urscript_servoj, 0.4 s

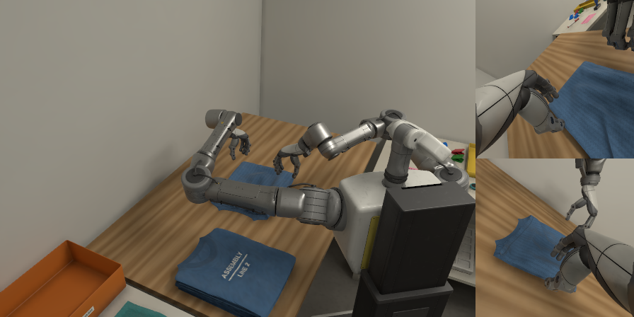R joints 94 20 -72 120 59 -76 74, 457 215 146, 0 1 -100, 66 75 0, 48, tips 13 19 134, 25 83 136, 7 83 135, -11 83 131. L joints 52 78 -33 102 105 -72 -21, 631 380 145, 0 0 -100, -57 82 0, 48, tips 13 -19 134, 25 -83 135, 7 -83 136, -11 -84 132. Torso joints 557. Base. Camera -845 618 1073, 83 -13 -54, -16 -99 -1
servoj([1.6433, 0.3565, -1.2601, 2.0884, 1.0284, -1.3204, 1.2918]) # right
rq_move(136) # right
set_thumb([0.013, 0.019, 0.134]) # right
set_index([0.025, 0.083, 0.136]) # right
set_middle([0.007, 0.083, 0.135]) # right
set_ring([-0.011, 0.083, 0.131]) # right
servoj([0.9123, 1.3670, -0.5705, 1.7785, 1.8374, -1.2508, -0.3721]) # left
rq_move(137) # left
set_thumb([0.013, -0.019, 0.134]) # left
set_index([0.025, -0.083, 0.135]) # left
set_middle([0.007, -0.083, 0.136]) # left
set_ring([-0.011, -0.084, 0.132]) # left
set_torso([0.557])
set_base([0.000, 0.000, 0.0000])

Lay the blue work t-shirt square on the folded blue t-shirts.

servoj([1.6477, 0.3535, -1.2793, 2.0579, 0.9946, -1.4346, 1.4683]) # right
set_ring([-0.011, 0.084, 0.131]) # right
servoj([0.9509, 1.3119, -0.6016, 1.7375, 1.7738, -1.2472, -0.3215]) # left
rq_move(135) # left
set_thumb([0.014, -0.019, 0.134]) # left
set_base([0.000, 0.000, -0.0003])
